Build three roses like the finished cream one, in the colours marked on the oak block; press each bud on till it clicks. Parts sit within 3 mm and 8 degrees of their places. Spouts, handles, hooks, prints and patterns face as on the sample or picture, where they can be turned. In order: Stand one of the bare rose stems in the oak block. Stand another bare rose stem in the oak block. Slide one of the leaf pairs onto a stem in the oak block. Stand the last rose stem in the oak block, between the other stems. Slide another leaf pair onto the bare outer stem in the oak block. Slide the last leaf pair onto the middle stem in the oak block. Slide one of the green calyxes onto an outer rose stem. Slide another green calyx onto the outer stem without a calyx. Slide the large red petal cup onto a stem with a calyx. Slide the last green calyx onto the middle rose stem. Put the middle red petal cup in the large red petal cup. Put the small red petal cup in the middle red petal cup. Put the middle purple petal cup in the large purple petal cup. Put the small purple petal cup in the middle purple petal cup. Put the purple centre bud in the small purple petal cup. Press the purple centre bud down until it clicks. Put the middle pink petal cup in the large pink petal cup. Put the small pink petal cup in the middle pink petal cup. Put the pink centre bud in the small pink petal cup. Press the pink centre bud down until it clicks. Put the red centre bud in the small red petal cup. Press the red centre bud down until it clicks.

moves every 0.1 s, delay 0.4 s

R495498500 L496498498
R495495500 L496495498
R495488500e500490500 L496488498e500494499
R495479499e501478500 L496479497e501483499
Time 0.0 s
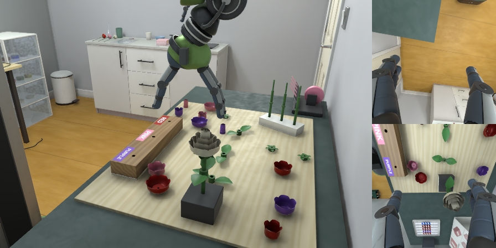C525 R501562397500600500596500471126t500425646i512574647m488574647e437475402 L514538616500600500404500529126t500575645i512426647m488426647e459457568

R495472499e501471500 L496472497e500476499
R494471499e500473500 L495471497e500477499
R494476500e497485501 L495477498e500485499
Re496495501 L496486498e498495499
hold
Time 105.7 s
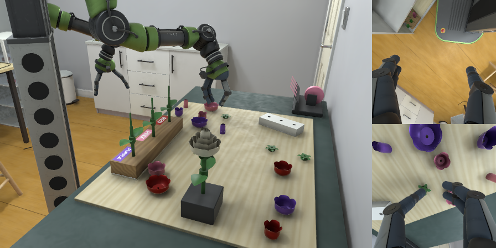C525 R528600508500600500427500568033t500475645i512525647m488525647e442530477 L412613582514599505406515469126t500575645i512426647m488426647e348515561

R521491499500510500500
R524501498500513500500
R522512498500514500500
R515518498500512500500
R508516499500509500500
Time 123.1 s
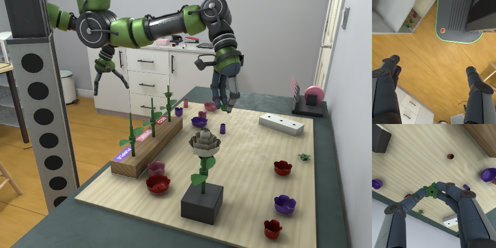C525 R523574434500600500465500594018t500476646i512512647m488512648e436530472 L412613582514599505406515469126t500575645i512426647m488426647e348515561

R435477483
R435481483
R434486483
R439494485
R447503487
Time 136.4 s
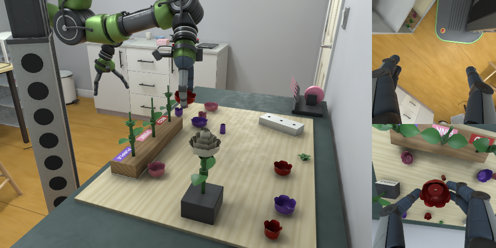C525 R499570437500600499506501600048t500467646i512532646m488532647e418529477 L412613582514599505406515469126t500575645i512426647m488426647e348515561

R493489541501475500500
R491489541501475500500
R490490541501475500500
R488492541501475500500
R487495540501476500500
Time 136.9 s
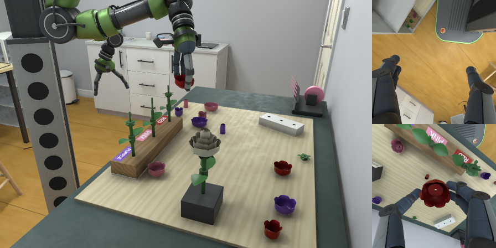C525 R498565454500600499471501596048t500467646i512532646m488532647e410528473 L412613582514599505406515469126t500575645i512426647m488426647e348515561

R486498540501476500500
R487503534501479500500
R490507526501483500500
R493508515501488500500
hold
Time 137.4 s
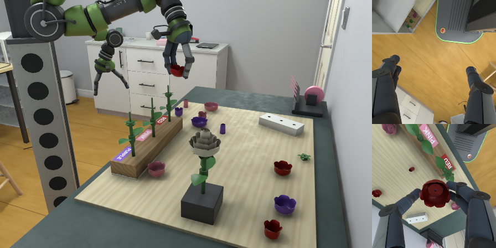C525 R494561471500600500440500580048t500467646i512532646m488532647e402525466 L412613582514599505406515469126t500575645i512426647m488426647e348515561

R499503503500497500500
hold
hold
hold
hold
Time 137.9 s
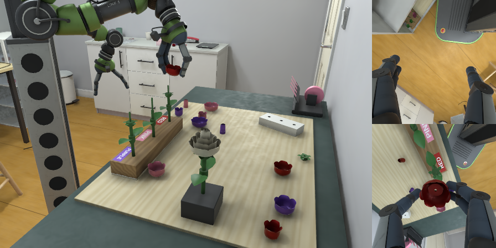C525 R490563479500600500425500566048t500467646i512532646m488532647e399523458 L412613582514599505406515469126t500575645i512426647m488426647e348515561

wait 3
R498502499
R496505497
R492509493
R489511490
R488512490
R490512492
R494511495
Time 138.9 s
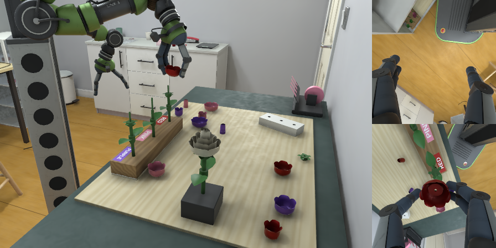C525 R490564479500600500425500566048t500467646i512532646m488532647e398523458 L412613582514599505406515469126t500575645i512426647m488426647e348515561

R497510498
R500508500
R501508500
R501508499
R501508499
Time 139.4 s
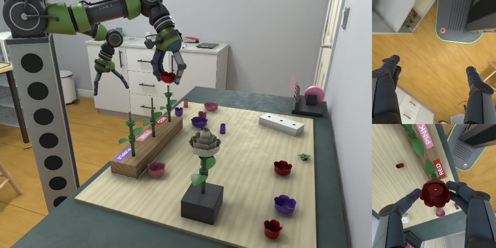C525 R486569476500600500425500566048t500467646i512532646m488532647e392520457 L412613582514599505406515469126t500575645i512426647m488426647e348515561

R500506499
hold
hold
hold
R501504499
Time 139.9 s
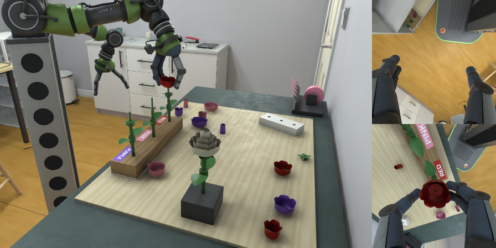C525 R486572475500600500425500566048t500467646i512532646m488532647e392520457 L412613582514599505406515469126t500575645i512426647m488426647e348515561

R502508497
R502511497
R502511497
R501508498
hold
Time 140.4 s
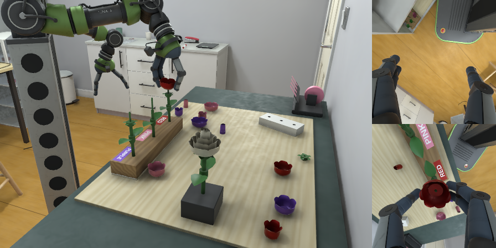C525 R486574475500600500425500566048t500467646i512532646m488532647e392520457 L412613582514599505406515469126t500575645i512426647m488426647e348515561

hold
hold
hold
Ri500501500
Rt500497500i500504500m500503500
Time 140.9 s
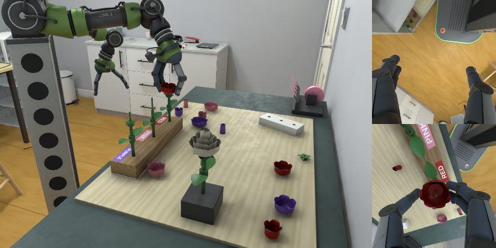C525 R487577474500600500425500566048t500467646i512532646m488532647e392520459 L412613582514599505406515469126t500575645i512426647m488426647e348515561

Rt500494500i500507500m500506500
Rt500493500i500507500m500507500
hold
hold
hold
hold
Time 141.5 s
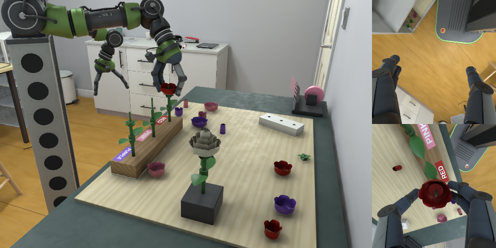C525 R487577474500600500425500566056t500463646i512536646m488536647e391520459 L412613582514599505406515469126t500575645i512426647m488426647e348515561

R501497500
R501491500
R502482501500498500500t500498500i500503500m500503500
R504471502500495500500
R514467508500491500500t500498500m500502500
R528470517500488500500
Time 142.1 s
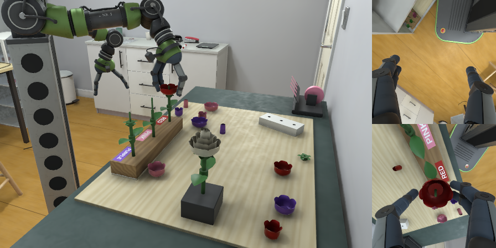C525 R487577474500600500425500566063t500459646i512539646m488539647e391520459 L412613582514599505406515469126t500575645i512426647m488426647e348515561

R541485524500485500500
R548507528500483500500
R548528527500484500500
R543544525500485500500
R534554520500488500500
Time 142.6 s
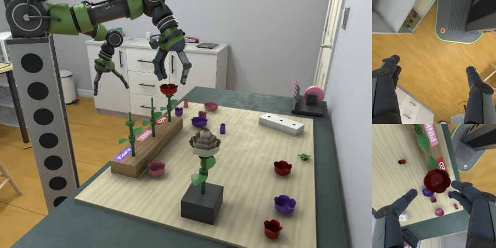C525 R490567476500600500420500560067t500457646i512542646m488542647e395522460 L412613582514599505406515469126t500575645i512426647m488426647e348515561

R524561514
R514562508
R506558504501499499500
R501549502
R500538501
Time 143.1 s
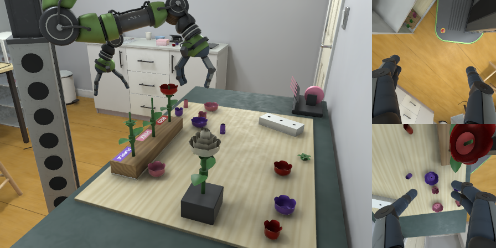C525 R509577486500600499409500541067t500457646i512542646m488542647e412528465 L412613582514599505406515469126t500575645i512426647m488426647e348515561

R500526500
hold
hold
hold
hold
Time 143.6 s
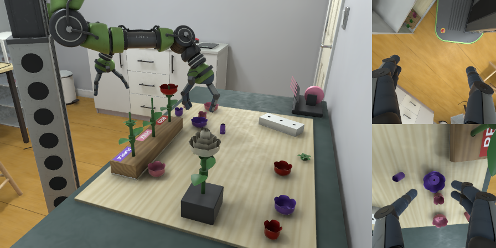C525 R512600489500600500408500538067t500457646i512542646m488542647e416529466 L412613582514599505406515469126t500575645i512426647m488426647e348515561

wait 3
R500503500
R500506500
R500512500
R499516499
R499520499
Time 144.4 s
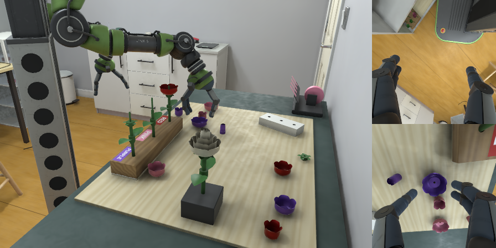C525 R512603489500600500408500538067t500457646i512542646m488542647e417529467 L412613582514599505406515469126t500575645i512426647m488426647e348515561

R499520500t500504500i500496500m500496500
R500517500t500505500i500495500m500495500
R500512500t500505500i500495500m500495500
R500507500t500505500i500495500m500495500
Rt500505500i500495500m500495500
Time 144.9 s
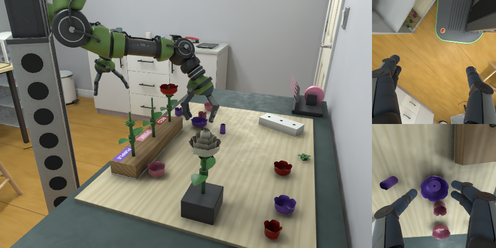C525 R512609488500600500408500538067t500457646i512542646m488542647e418529467 L412613582514599505406515469126t500575645i512426647m488426647e348515561

Rt500502499i500499500m500498500
Rt500505499i500497500m500496500
Ri500497500
Ri500496500
Rt500504500i500496500m500496500
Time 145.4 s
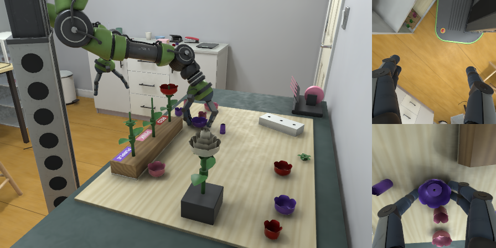C525 R512613488500600500408500538053t500465646i512535646m488534647e419529467 L412613582514599505406515469126t500575645i512426647m488426647e348515561

Rt500502500
R500500500m500499500
Rt500499500m500501500
R500497500t500498500i500501500
R500492500
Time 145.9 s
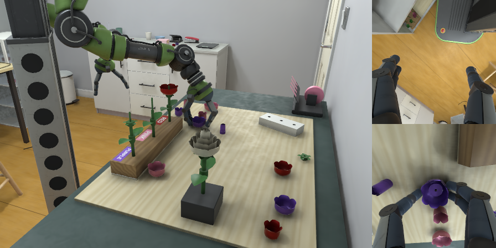C525 R512613488500600500408500538044t500470645i512531646m488531647e419529467 L412613582514599505406515469126t500575645i512426647m488426647e348515561

R501483496m500501500
R503474491
R507466480
R512462469t500499501
R514460457
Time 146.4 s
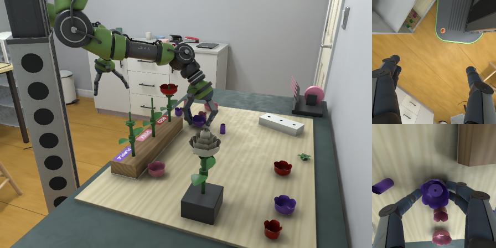C525 R512612488500600500408500538046t500468645i512531646m488531647e419529467 L412613582514599505406515469126t500575645i512426647m488426647e348515561

R516461450
R516462445m500501500
R514464442
R510465440499503500500
R505466439499510500500
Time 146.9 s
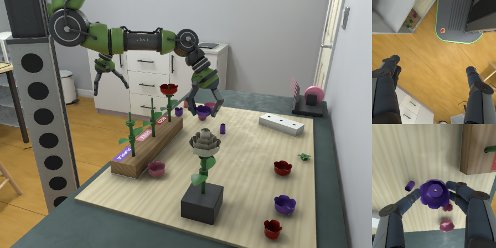C525 R516598478500600501408500538047t500467646i512531646m488531647e416529469 L412613582514599505406515469126t500575645i512426647m488426647e348515561

R498466439499516500500
R490466440499520500500
R480467443499521500500i500501500
R470468447499522500500
R460470454499522501500
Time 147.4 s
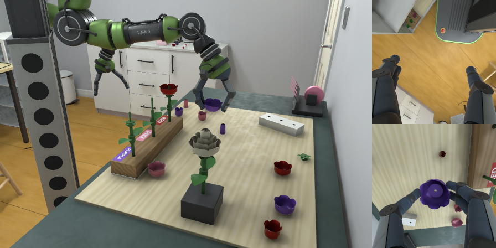C525 R521583454500600501410500543048t500467646i512531646m488532647e419529474 L412613582514599505406515469126t500575645i512426647m488426647e348515561

R452473460499523501500
R445476467499523501500
R439479474500523500500
R436482480500522500500
R435486484500522501500
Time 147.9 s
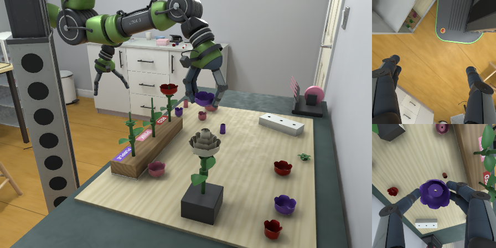C525 R510570432500600500427500568048t500467646i512532646m488532647e420529478 L412613582514599505406515469126t500575645i512426647m488426647e348515561

R439491488499520501500
R445496491499518501500
R457501494499514501500
R470505497500510501500
R483506498500507501500
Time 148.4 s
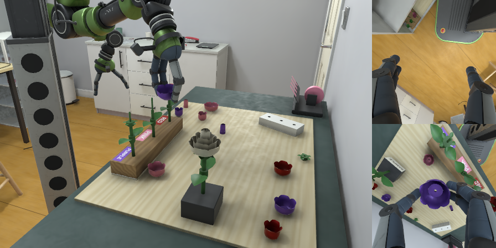C525 R485562422501600501452500588048t500467646i512532646m488532647e412527488 L412613582514599505406515469126t500575645i512426647m488426647e348515561

R492505499
hold
hold
hold
hold
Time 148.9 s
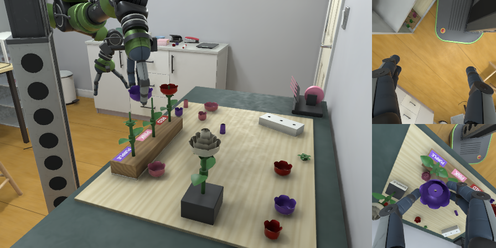C525 R471563420500600500467500594048t500467646i512532646m488532647e409523499 L412613582514599505406515469126t500575645i512426647m488426647e348515561

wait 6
R500500499
hold
hold
hold
R498503500
R494505499
R488508498
R483510497
R482511498
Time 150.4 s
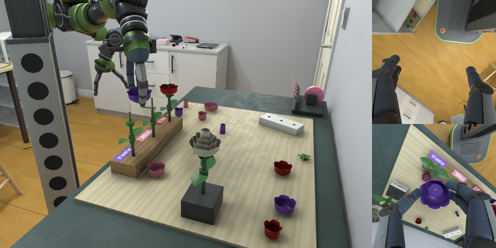C525 R470564420500600500468500595048t500467646i512532646m488532647e409523500 L412613582514599505406515469126t500575645i512426647m488426647e348515561

R484512498
R490511499
R495510499
R499508499
R500508499
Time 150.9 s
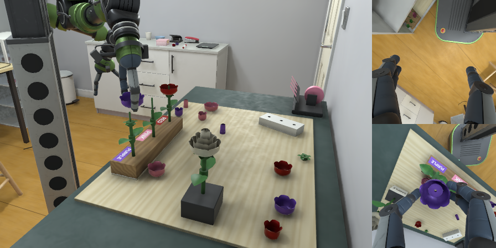C525 R465567419500600500468500595048t500467646i512532646m488532647e410522504 L412613582514599505406515469126t500575645i512426647m488426647e348515561

R500509499
R500509499
Rt500499500
hold
hold
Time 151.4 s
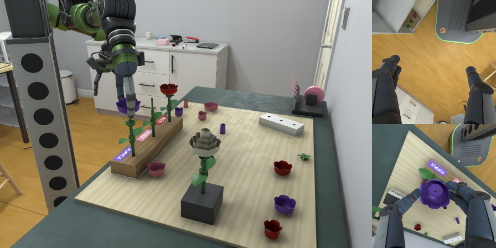C525 R463571418500600500468500595048t500467646i512532646m488532647e410521507 L412613582514599505406515469126t500575645i512426647m488426647e348515561

hold
hold
hold
hold
hold
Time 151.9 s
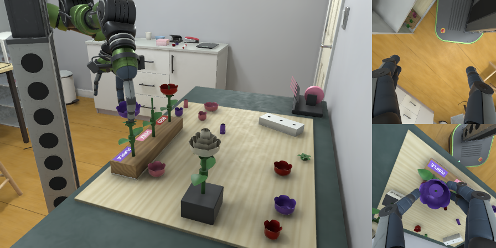C525 R463573418500600500468500595049t500466646i512532646m488532647e411521507 L412613582514599505406515469126t500575645i512426647m488426647e348515561

R501504498
R502508497
R502511497
R502511497
R501509498
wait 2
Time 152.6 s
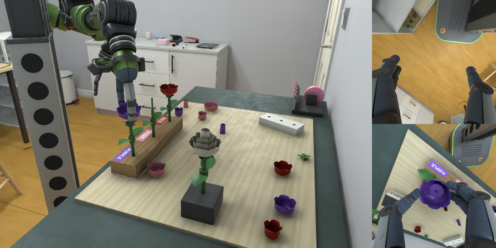C525 R464575418500600500468500595049t500466646i512532646m488532647e411521506 L412613582514599505406515469126t500575645i512426647m488426647e348515561

hold
hold
Rt500493500i500507500m500507500
hold
Ri500506500m500506500
hold
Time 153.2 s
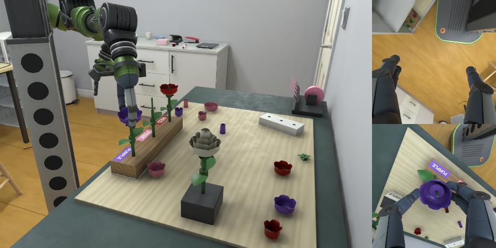C525 R464577417500600500468500595049t500466646i512532646m488532647e411522506 L412613582514599505406515469126t500575645i512426647m488426647e348515561

hold
hold
R500496500
R501490500
R506481501500498500500t500508500i500492500m500492500
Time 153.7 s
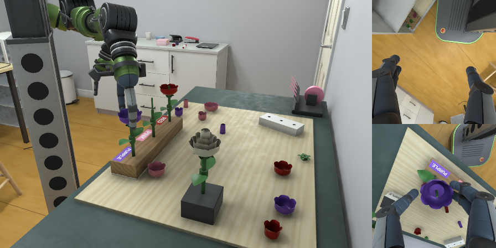C525 R464577417500600500468500595062t500460646i512539646m488539647e411522506 L412613582514599505406515469126t500575645i512426647m488426647e348515561

R514473502500495500500t500512500i500488500m500488500
R529470503500492500500t500512500i500488500m500488500
R546472505500490500500t500503500i500498500m500498500
R560477507500489500500t500505498i500496499m500496499
R569484508500488500500t500502500i500499500m500499500
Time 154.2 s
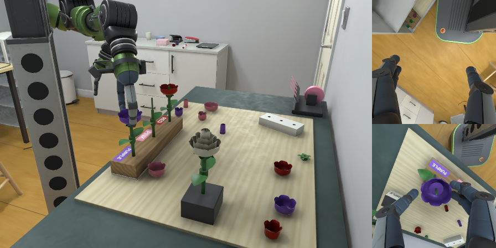C525 R464575417500600500468500595059t500461646i512538647m488538647e411522505 L412613582514599505406515469126t500575645i512426647m488426647e348515561

R573490509500487500500t500505499i500496499m500496499
R575494510501487499500i500497500
R575497511501487499500t500501500i500500501m500499500
R575499511501487499500t500503500i500498500m500497500
R574501510500487499500t500500501i500499500m500500501
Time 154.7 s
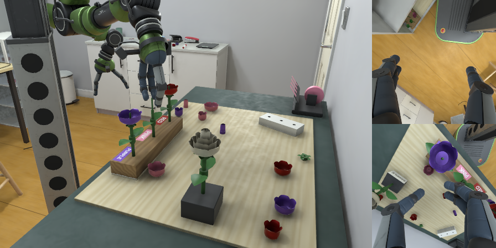C525 R482564419499600500455500589037t500473645i512527646m488527646e412526491 L412613582514599505406515469126t500575645i512426647m488426647e348515561

R574502510500487499500t500499500i500499500
R574504510500487499500
R574505510500487499500
R573507510500487500500t500499500m500499500
R573508509500487499500
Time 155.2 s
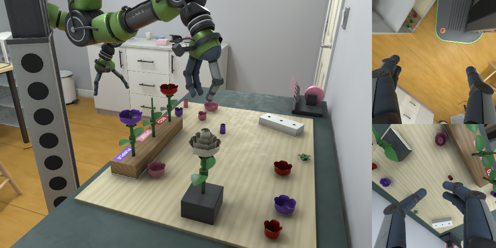C525 R513563423500600500439500580031t500477645i512525646m488524646e429530475 L412613582514599505406515469126t500575645i512426647m488426647e348515561

R572510510500488499500
R572511510500488499500
R571513509500487499500
R571515509500487499500
R565517508500488499500
